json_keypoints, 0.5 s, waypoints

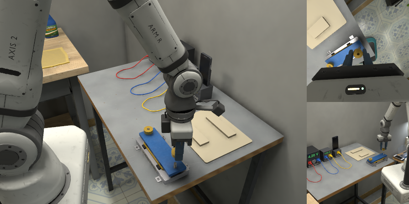R 418 45 96, 0 0 -100, -14 -99 0, 30. Camera 288 -419 598, 11 81 -58, 99 -15 -2
{"arm": {"points": [418.3, 44.4, 215.8, 421.5, 69.5, 95.9, 414.5, 20.3, 95.7]}}

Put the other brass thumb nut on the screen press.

{"arm": {"points": [413.7, 40.6, 198.0, 414.8, 60.7, 77.9, 411.8, 19.6, 78.1]}}
